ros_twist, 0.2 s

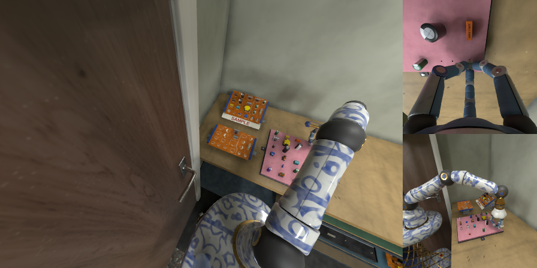R 642 -190 26, -1 0 -100, 86 -50 -1, 6, tips 0 -12 147, 11 7 147, -8 4 145. Base. Camera 6 182 678, 53 25 -81, 43 -90 0

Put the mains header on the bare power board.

twist: {linear: {x: -0.042, y: 0.080, z: 0.123}, angular: {x: 0.00, y: 0.00, z: 0.00}}
gripper: {position: 0.000}
thumb: {thumb_x: 0.000, thumb_y: 0.000, thumb_z: 0.000}
index: {index_x: 0.000, index_y: 0.000, index_z: 0.000}
middle: {middle_x: 0.000, middle_y: 0.000, middle_z: 0.000}
cmd_vel: {linear: {x: 0.000, y: 0.000}, angular: {z: 0.00}}
